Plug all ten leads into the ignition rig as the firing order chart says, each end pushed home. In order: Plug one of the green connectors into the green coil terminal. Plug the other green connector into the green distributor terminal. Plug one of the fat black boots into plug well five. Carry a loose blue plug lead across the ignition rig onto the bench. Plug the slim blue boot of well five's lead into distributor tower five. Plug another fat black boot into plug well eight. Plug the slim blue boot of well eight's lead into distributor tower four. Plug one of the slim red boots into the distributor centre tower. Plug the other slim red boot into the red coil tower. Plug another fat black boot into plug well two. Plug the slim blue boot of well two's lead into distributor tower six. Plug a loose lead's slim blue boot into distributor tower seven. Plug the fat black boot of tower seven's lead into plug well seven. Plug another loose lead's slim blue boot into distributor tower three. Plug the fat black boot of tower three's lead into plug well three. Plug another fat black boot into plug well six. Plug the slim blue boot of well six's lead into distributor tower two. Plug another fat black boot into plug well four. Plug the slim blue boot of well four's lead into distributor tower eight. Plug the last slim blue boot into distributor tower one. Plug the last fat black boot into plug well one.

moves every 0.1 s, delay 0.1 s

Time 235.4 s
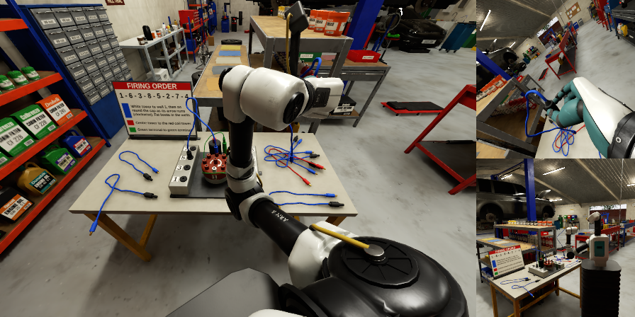C543 R547535351514529595599500485004t518534624i515563624m507545562r490543556l478542551e505599317 E470542

R502495491502502500500
hold
hold
hold
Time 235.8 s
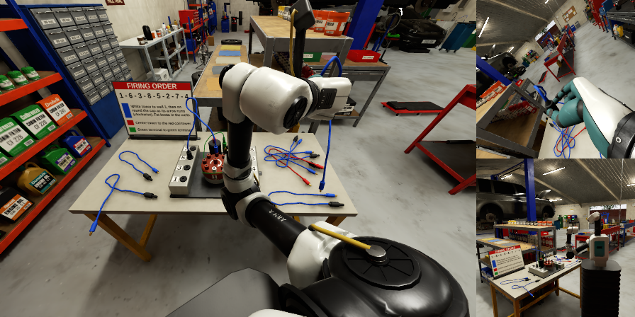C543 R548534349516528595599500483004t518534624i515563624m507545563r490543556l478542551e504599316 E470542

hold
hold
Rt501537480
hold
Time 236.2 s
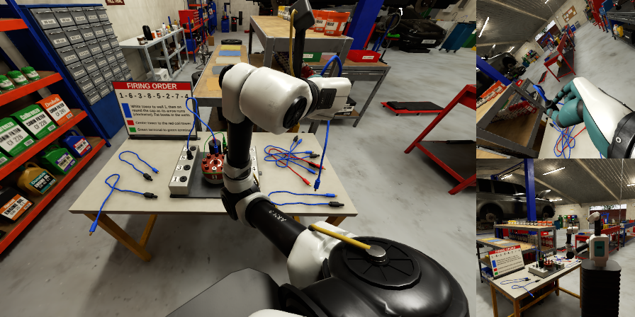C543 R548534349516528595599500483004t518534624i515563624m507545563r490543556l478542551e504599316 E470542

hold
hold
hold
hold
